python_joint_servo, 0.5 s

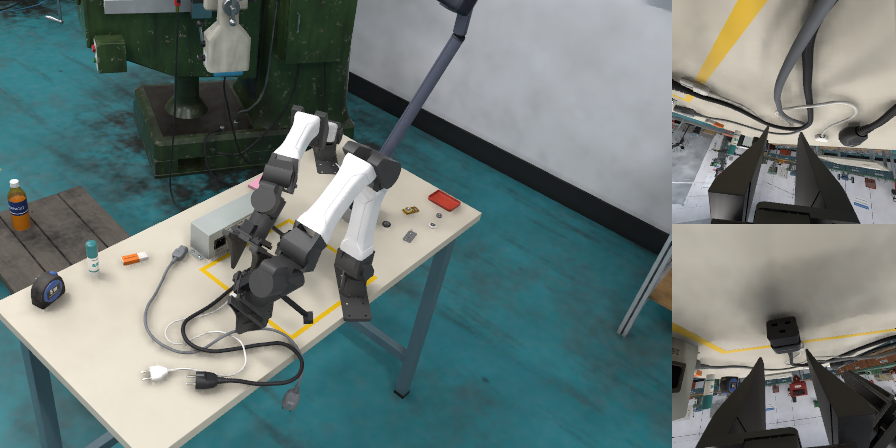R joints 68 64 34 41 104 14, 329 276 888, 46 50 -73, -74 67 -1, 54. L joints -45 -3 128 29 55 -44, 337 472 910, 67 -15 -73, 16 99 -5, 38. Camera 418 1539 2039, -18 -77 -61, -98 12 13
right.servo_j([1.182, 1.113, 0.594, 0.716, 1.813, 0.247])
right.gripper.move(0.054)
left.servo_j([-0.781, -0.057, 2.226, 0.502, 0.957, -0.774])
left.gripper.move(0.038)

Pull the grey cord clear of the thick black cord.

right.servo_j([1.192, 1.146, 0.579, 0.700, 1.831, 0.278])
left.servo_j([-0.772, -0.150, 2.477, 0.210, 1.065, -0.539])
